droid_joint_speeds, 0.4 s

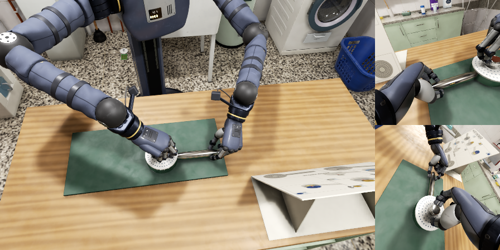R joints 102 56 -111 92 109 -44 -21, 588 -247 73, 0 0 -100, 66 75 0, 36, tips 15 21 125, 24 72 125, 6 73 125, -10 40 66, -21 39 60. L joints 68 11 -69 65 69 -49 35, 653 -89 28, -18 -46 -87, -93 36 0, 11, tips 14 -29 124, 15 -66 125, 6 -45 63, -10 -43 56, -22 -41 51. Torso joints 670. Camera 920 -353 747, -47 29 -84, 50 87 2

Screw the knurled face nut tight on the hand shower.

[-0.38, -0.41, 0.49, -0.92, 0.80, -1.17, -2.17, 0.62, 0.000, 0.000, 0.000, 0.000, 0.000, 0.000, 0.000, 0.000, 0.000, 0.000, 0.000, 0.000, 0.000, 0.000, 0.000, 0.00, 0.00, 0.00, 0.00, 0.00, 0.00, 0.00, 1.00, 0.000, 0.000, 0.000, 0.000, 0.000, 0.000, 0.000, 0.000, 0.000, 0.000, 0.000, 0.000, 0.000, 0.000, 0.000, 0.002]
